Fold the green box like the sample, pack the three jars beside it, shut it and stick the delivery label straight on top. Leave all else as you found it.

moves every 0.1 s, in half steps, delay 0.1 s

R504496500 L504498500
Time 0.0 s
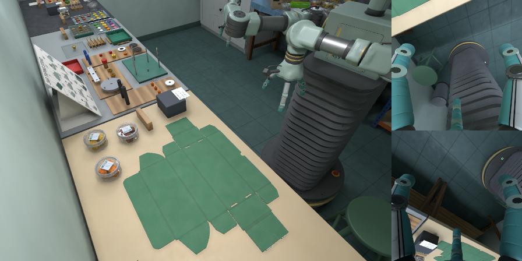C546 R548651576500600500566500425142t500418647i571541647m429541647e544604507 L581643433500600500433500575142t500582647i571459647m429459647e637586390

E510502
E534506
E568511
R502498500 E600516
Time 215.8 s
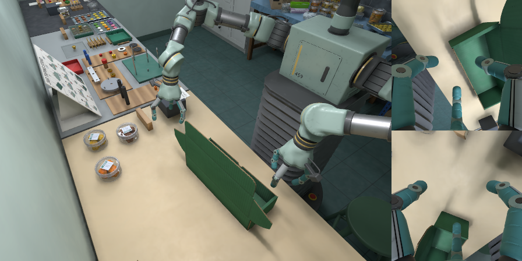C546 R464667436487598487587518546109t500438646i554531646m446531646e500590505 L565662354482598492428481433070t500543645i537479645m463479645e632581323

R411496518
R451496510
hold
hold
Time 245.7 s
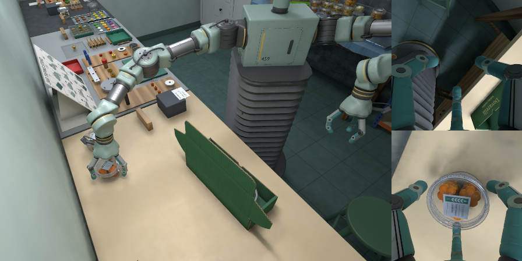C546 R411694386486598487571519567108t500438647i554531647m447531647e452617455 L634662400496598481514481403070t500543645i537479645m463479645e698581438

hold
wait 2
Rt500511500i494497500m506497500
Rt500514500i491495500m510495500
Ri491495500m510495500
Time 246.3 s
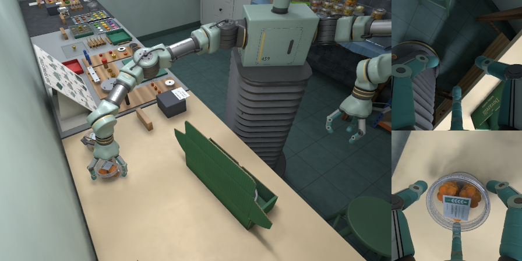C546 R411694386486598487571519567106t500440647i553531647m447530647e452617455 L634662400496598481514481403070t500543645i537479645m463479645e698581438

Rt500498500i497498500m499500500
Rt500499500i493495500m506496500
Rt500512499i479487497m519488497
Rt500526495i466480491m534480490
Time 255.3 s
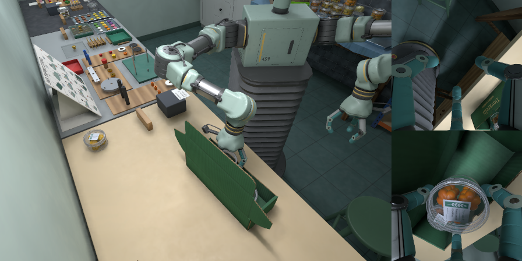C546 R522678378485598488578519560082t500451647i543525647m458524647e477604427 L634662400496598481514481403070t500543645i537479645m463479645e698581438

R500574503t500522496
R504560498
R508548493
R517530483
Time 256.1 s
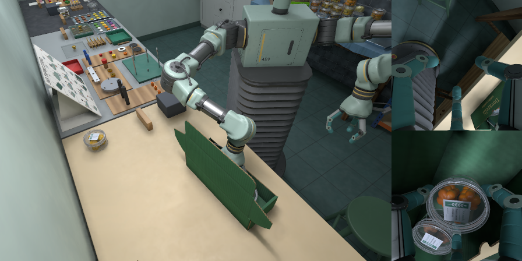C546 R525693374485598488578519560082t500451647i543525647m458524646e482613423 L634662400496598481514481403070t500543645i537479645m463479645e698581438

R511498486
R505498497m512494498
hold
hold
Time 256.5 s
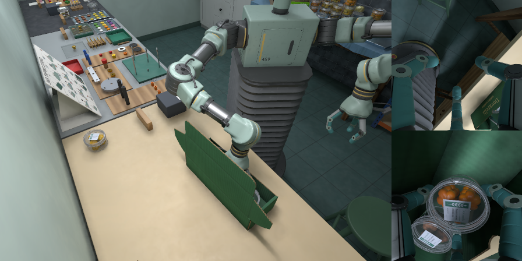C546 R528693370485598488578519560082t500451647i544525647m458524646e485613421 L634662400496598481514481403070t500543645i537479645m463479645e698581438

Rt500519497i472471489m508496499
Rt500511500i478474493m501500501
Rt500509500i479475494m499501501
Rt500508500i480476494m498502500
Rt500507500i482478495m497503500
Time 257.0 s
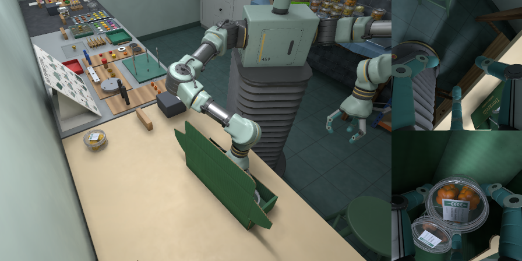C546 R528693370485598488578519560085t500448647i543523647m457525647e485614421 L634662400496598481514481403070t500543645i537479645m463479645e698581438

Rt500507500i484479495m496503500
Rt500507500i486481496m494503500
Rt500506500i488483496m495502500
Rt500506500i489484497m496501500
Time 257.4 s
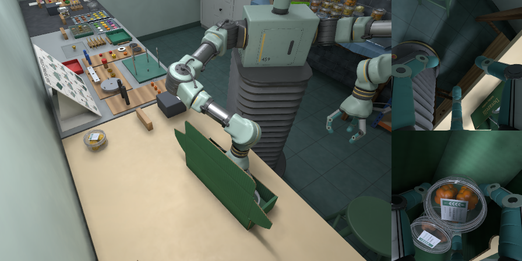C546 R528693370485598488578519560089t500446647i543522647m452528647e485614421 L634662400496598481514481403070t500543645i537479645m463479645e698581438

Rt500505499i490486497
Ri492488497
Rt500505500i493490498
Rt500504500i495491498
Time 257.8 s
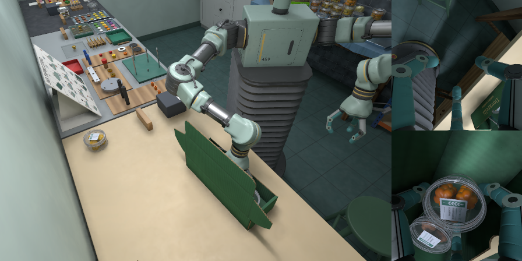C546 R528694370485598488578519560092t500444646i543521647m450529647e485614421 L634662400496598481514481403070t500543645i537479645m463479645e698581438

Ri496493499
Rt500503500i498494499
Rt500502500i499496499
Rt500501501i500497500
Ri500498500
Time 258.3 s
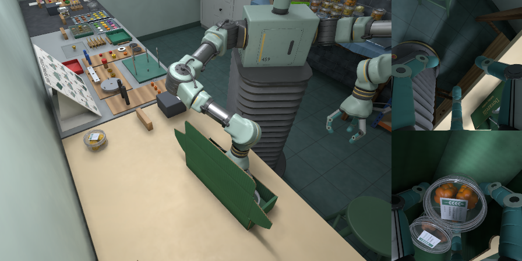C546 R528694370485598488578519560094t500444646i545522647m449529647e485614421 L634662400496598481514481403070t500543645i537479645m463479645e698581438

Rt500500501i501500500
Ri502501500
Rt500499500i503502500
Ri503503500
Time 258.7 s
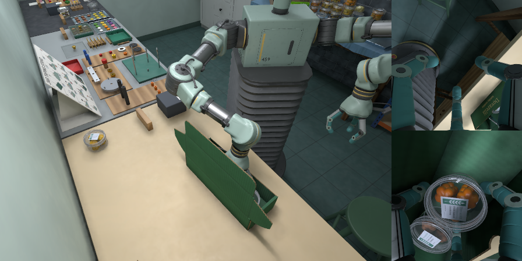C546 R528693370485598488578519560096t500442647i548523647m449529647e485614421 L634662400496598481514481403070t500543645i537479645m463479645e698581438

Rt500498500i503505500
Ri502505500
Rt500499500i502504500
Rt500499499
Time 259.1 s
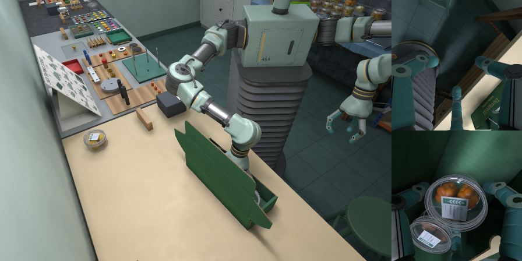C546 R528693370485598488578519560100t500442647i550528647m449529647e485613421 L634662400496598481514481403070t500543645i537479645m463479645e698581438

R499494502
R499468502i500501500
R499434502t500499499
R499406502
R499394504
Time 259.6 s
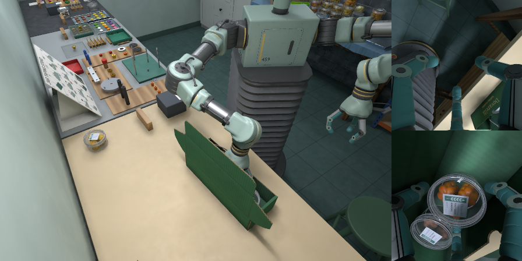C546 R528690370485598488578519560101t500441646i551529647m449529647e485611421 L634662400496598481514481403070t500543645i537479645m463479645e698581438

R494396511t500499500
R487406523
R467432551
R446458580t500501501
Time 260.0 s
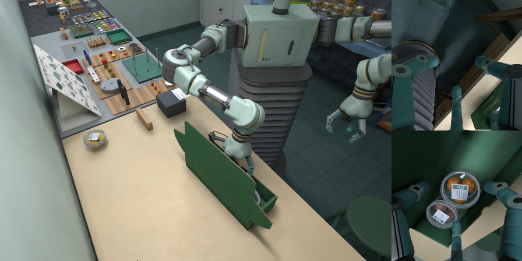C546 R526672372485598488578519560102t500440646i551529647m449529647e481600424 L634662400496598481514481403070t500543645i537479645m463479645e698581438

R430478606
R422488617
R421490621
R419492623
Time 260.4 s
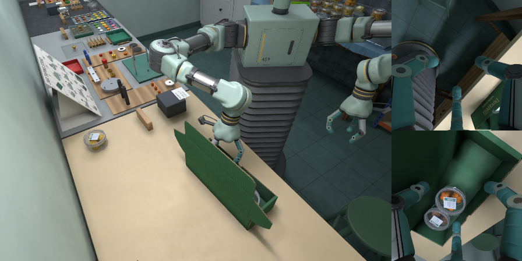C546 R516669388485598488578519560101t500441647i551529647m449529647e466598437 L634662400496598481514481403070t500543645i537479645m463479645e698581438

R421492621
R421494621e418506611
R422492619e426508618
R423494615503500500500
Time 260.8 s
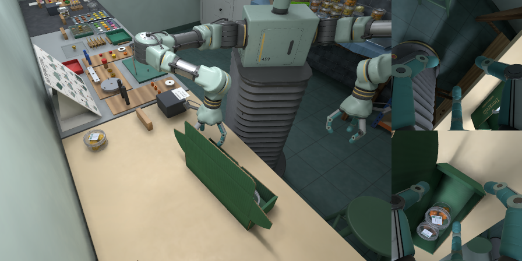C546 R504668404485598488578519560101t500441647i551529647m449529647e455599450 L634662400496598481514481403070t500543645i537479645m463479645e698581438

R423496612
R422496609504500498500
R422496604
R418496596
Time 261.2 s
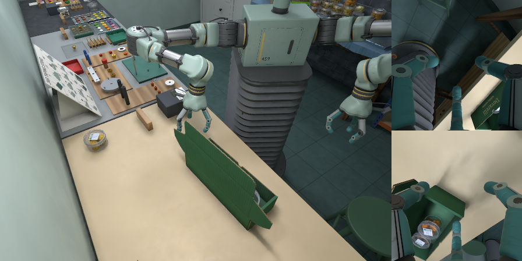C546 R490667424486598489578518560101t500441647i551529647m449529647e442605478 L634662400496598481514481403070t500543645i537479645m463479645e698581438

R411496572501500498500
R401496546
R389498513
R378498486500500503500
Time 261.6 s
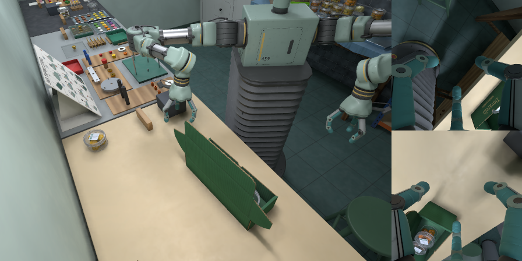C546 R477667435487599489578517560101t500441647i551529647m449529647e439612494 L634662400496598481514481403070t500543645i537479645m463479645e698581437

R371498468499500504500
R366498462
R364500465497502503500
R363502472497504503500e502504504
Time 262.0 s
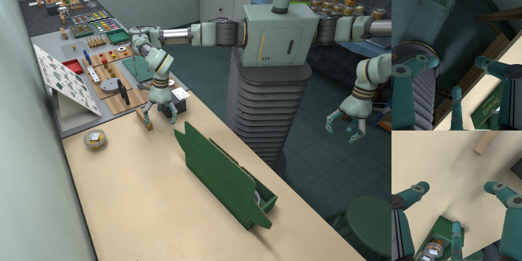C546 R454667430486598489578517560101t500441647i551529647m449529647e439615503 L634662400496598481514481403070t500543645i537479645m463479645e698581437

R361506481497508503500e501508498
R361508488497510503500
R360510495499512502500
R359512500500512503500
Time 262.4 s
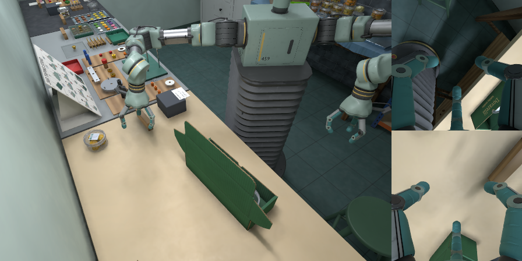C546 R435668427485598489580518558101t500441647i551529647m449529647e439616504 L634662400496598481514481403070t500543645i537479645m463479645e698581437

R359512502500514503500
R359512502500514503500
R359512502499514502500
R361514504499514502500
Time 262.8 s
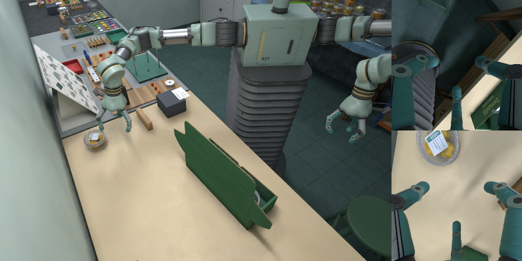C546 R412671426484598490584518552101t500441647i551529647m449529647e439614500 L634662400496598481514481403070t500543645i537479645m463479645e698581437

R367512503499512502500
R375510505499512502500
R398506503499510504500
R435502504
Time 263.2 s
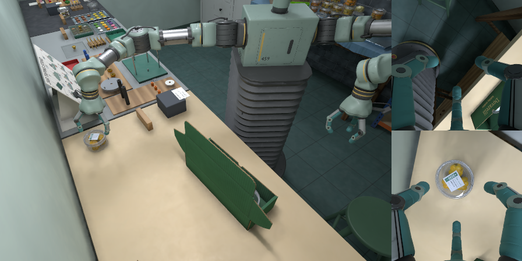C546 R388674427485598492587518545101t500441647i551529647m449529647e440610486 L634662400496598481514481403070t500543645i537479645m463479645e698581437

hold
hold
hold
hold
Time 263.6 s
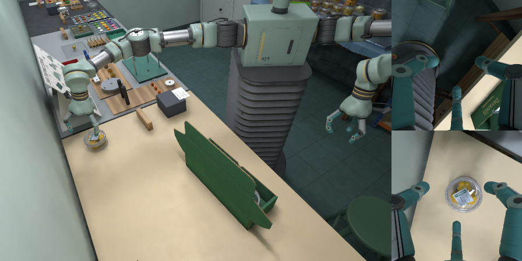C546 R382675427483598492588519544101t500441647i551529647m449529647e441610483 L634662400496598481514481403070t500543645i537479645m463479645e698581438

R524520496500498500500t500496500i503502500m496502500
R540546491500496500500
R540568491
R527576496
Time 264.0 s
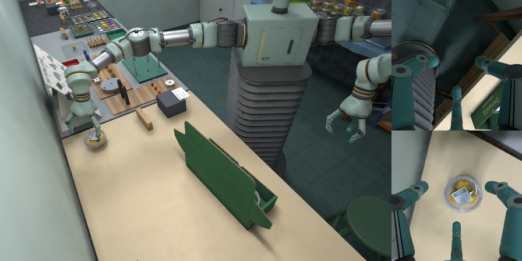C546 R385679426483598492587519545107t500438647i553531647m446530647e440611485 L634662400496598481514481403070t500543645i537479645m463479645e698581438

R513578500498498499500e503512477
R506574502e504512470
R503552503
hold
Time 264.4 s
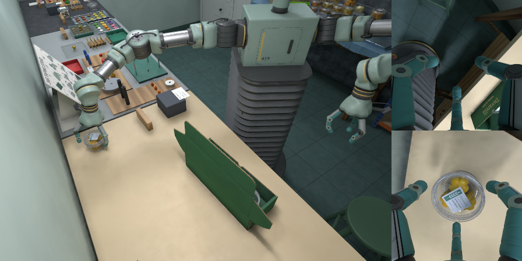C546 R387692425483598491587519546108t500437647i553531647m446531647e441613482 L634662400496598481514481403070t500543645i537479645m463479645e698581437

R503508503
hold
hold
hold
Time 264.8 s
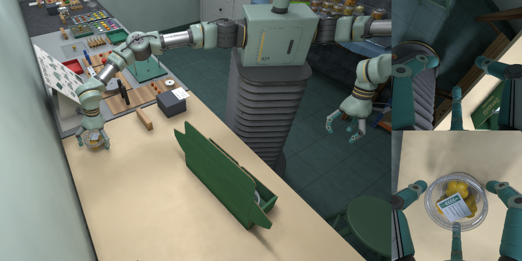C546 R387694425483598491587519546108t500437647i553531647m446531647e441613481 L634662400496598481514481403070t500543645i537479645m463479645e698581438

Rt500509500i493496500m506497500
Rt500513500i490494500m509495500
Ri490494500m509495500
Rt500495500i496498500m508496500
Ri501500500m504498500
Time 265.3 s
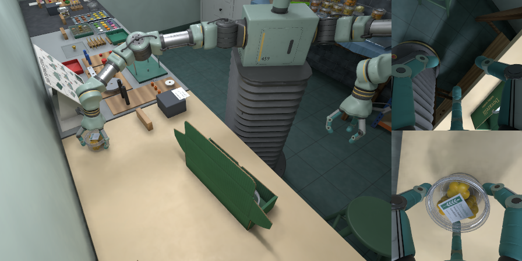C546 R387695425483598491587519546091t500447647i546527647m453527647e441613481 L634662400496598481514481403070t500543645i537479645m463479645e698581438

Rt500495500i500499500m500500499
Rt500509499i489493499m510494498
Rt500522498i474485495m523487495
Rt500531495i463478488m535480488
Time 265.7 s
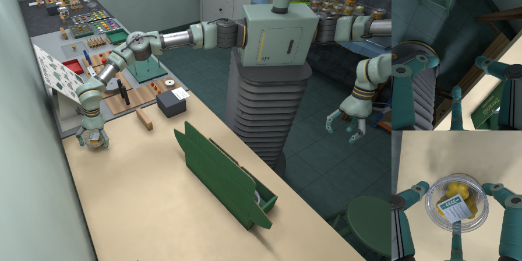C546 R387694425483598491587519546089t500443647i545526647m458524646e441613481 L634662400496598481514481403070t500543645i537479645m463479645e698581438

Rt500529495i464479487m534481488
Rt500523497i469482491m529484491
Rt500517498i474484493m524486493
Rt500513499i479487495m519489496
Rt500511500i482489497m516491497
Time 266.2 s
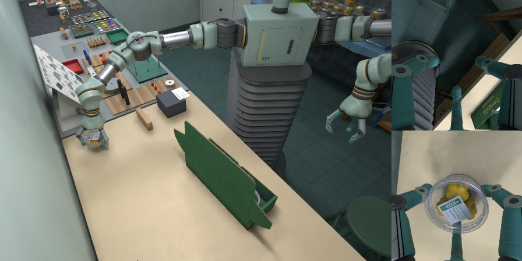C546 R387694425483598491587519546083t500447646i543525647m460523646e441613481 L634662400496598481514481403070t500543645i537479645m463479645e698581437

Rt500509499i484490497m514492497
Rt500509500i485491498m514493498
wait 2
Ri483490497m515493497
Rt500511499m516493497
R503496503i482490497
hold
Rt500510500i483491497
Rt500509500i484491498m515493498
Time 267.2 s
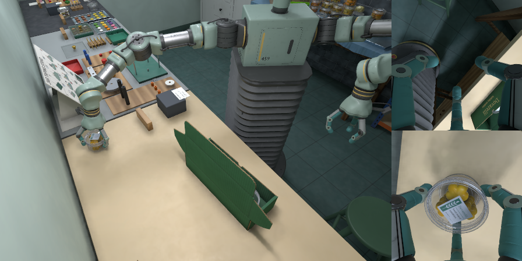C546 R387694425483598491587519546083t500448646i543525647m460523646e441613481 L634662400496598481514481403070t500543645i537479645m463479645e698581437

Rt500508500m514494498
Rt500509500
Ri483490497m516493497
R503492503t500510500i482490497
R503484503m517493497
R503464503t500511499
R502434501t500510499
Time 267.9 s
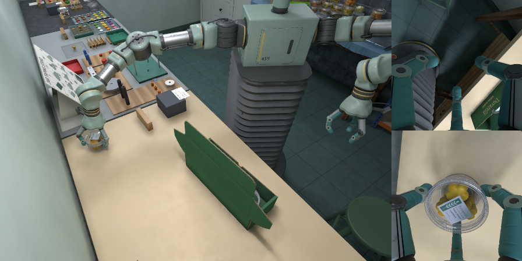C546 R387694425483598491587519546083t500447647i543525647m460523646e441613482 L634662400496598481514481403070t500543645i537479645m463479645e698581437

R502408501
R503388503t500509500i483491497m516493497
R513386503t500508500i484491497m515494497
R529396503500498500500m514494498
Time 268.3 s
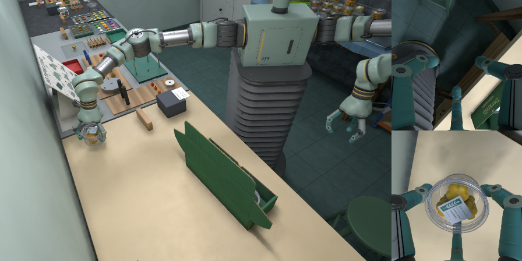C546 R387682425483598491587519546083t500448646i543526647m460524646e440611485 L634662400496598481514481403070t500543645i537479645m463479645e698581438

R556418501502496501500i484492497m515494497
R587444501502492501500i482491497m515493497
R612468501500490500500
R632482501500488500500m516493497
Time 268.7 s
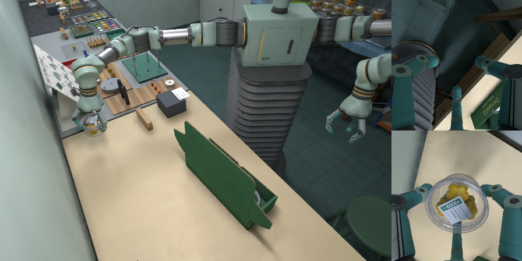C546 R394669425483598491586519547083t500448647i543526647m460524646e440611492 L634662400496598481514481403070t500543645i537479645m463479645e698581438

R642490502500488500500
R648494501500488500500m516494497e502518530
R648496501501488498500e502514517
R648496501500488497500e501512508
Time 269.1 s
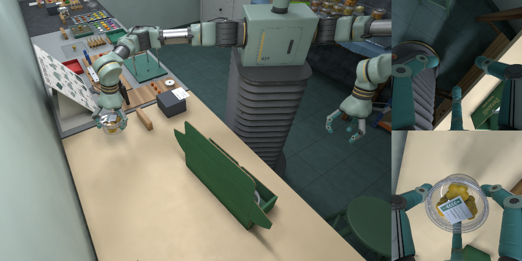C546 R415667425483598490583520553083t500448647i543526647m460524646e439614500 L634662400496598481514481403070t500543645i537479645m463479645e698581438

R646496504500488497500
R642496512501490498500
R637496518501492498500
R631496526501494498500
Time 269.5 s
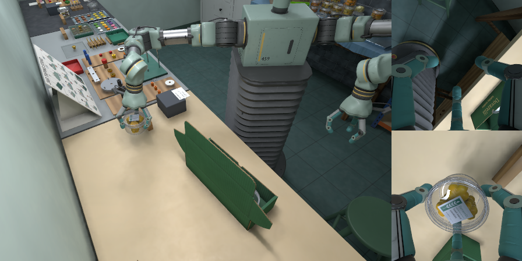C546 R438667425484598489579520558083t500448647i543526647m460524646e439616501 L634662400496598481514481403070t500543645i537479645m463479645e698581437

R625498533i482491497
R620496540501498496500
R617496540i482492497
R615496539
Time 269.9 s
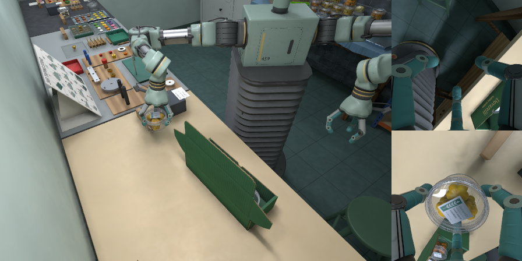C546 R459667429485598489578519560083t500448647i543526647m460524646e439615500 L634662400496598481514481403070t500543645i537479645m463479645e698581437

R610496527
R605498507501500498500m516494497
R596498480i483492497
R589498453e523440380
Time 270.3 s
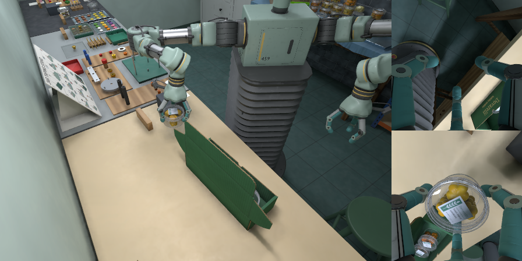C546 R478667433486598489578518560083t500448647i543526647m460524646e440610490 L634662400496598481514481403070t500543645i537479645m463479645e698581437

R582498430500500500500
R578496416499500502500
R576498409
R578498403m516495497
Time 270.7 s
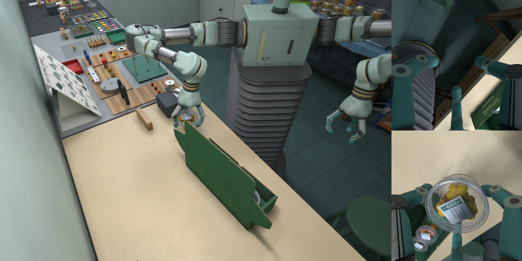C546 R491667422485598489578518560083t500448647i543526647m460524646e446600469 L634662400496598481514481403070t500543645i537479645m463479645e698581437

R578500396497500500500
R579502389
R578502383i483492497
R580502382m515494497
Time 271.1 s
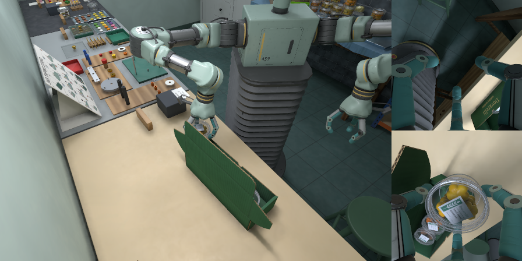C546 R501668407485598489578519560083t500448647i543526647m461525646e453597453 L634662400496598481514481403070t500543645i537479645m463479645e698581437

R567502400
R545500438t500507499
hold
Rt500507500i483493497
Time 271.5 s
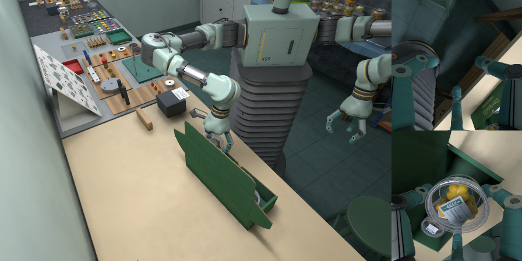C546 R512669391485598489578519560083t500448647i543526647m461525646e465596438 L634662399496598481514481403070t500543645i537479645m463479645e698581438

R500496500t500506500m514495497
Ri484493498m514495498
hold
R502496501i483492497m515495497
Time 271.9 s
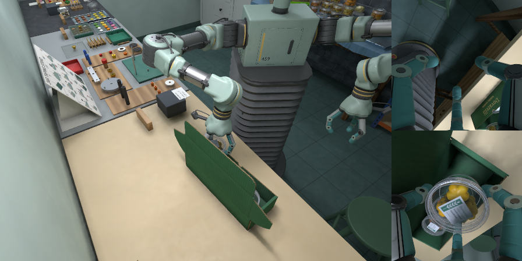C546 R513669390485598488578519560083t500448646i543527647m460525646e466596437 L634662400496598481514481403070t500543645i537479645m463479645e698581438

Ri482492497m515494497
hold
R500512503i483493497
R497542503
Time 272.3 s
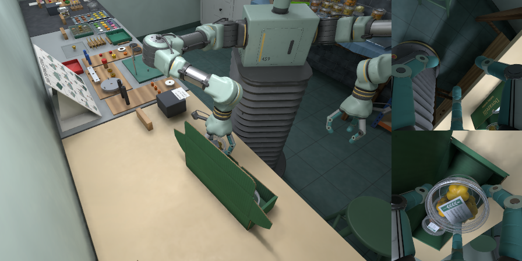C546 R513669389485598488578519560083t500448646i543527647m460525646e466597437 L634662400496598481514481403070t500543645i537479645m463479645e698581438

R497568503e504536488
R497582503e506544487
R499582502m516495497e510542485
R500576503e507542488
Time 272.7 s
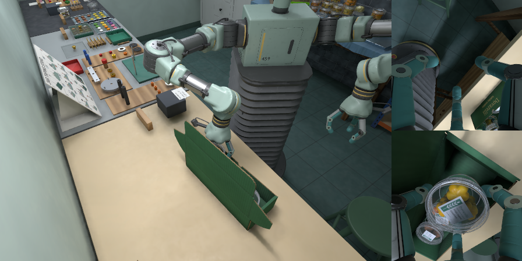C546 R513681389485598488578519560083t500448646i543527647m460525646e466603436 L634662400496598481514481403070t500543645i537479645m463479645e698581437

R500568503500498500500
R500560503
R500548503
R500528503t500505500i484493497m515495497
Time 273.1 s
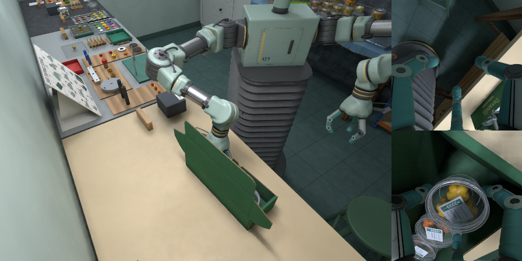C546 R513692389485598489577519560083t500448646i543527647m460525646e467609434 L634662400496598481514481403070t500543645i537479645m463479645e698581438

hold
hold
Rt500506500i482492497m516495497
hold
hold
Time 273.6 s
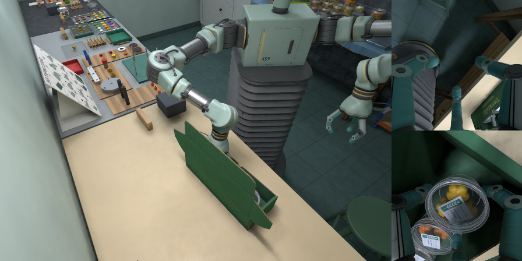C546 R513694389485598488577519560083t500448647i543527646m461525646e467610434 L634662400496598481514481403070t500543645i537479645m463479645e698581438

Ri483492498
hold
hold
Ri481492497
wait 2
Rt500503500i491496499m508497499
Rt500499500i500500501m501500500
Rt500498500i501501500m499501500
Rt500497500i502501500m498501500
Rt500496500i503502500m497502500
Rt500493500i506503500m490505500
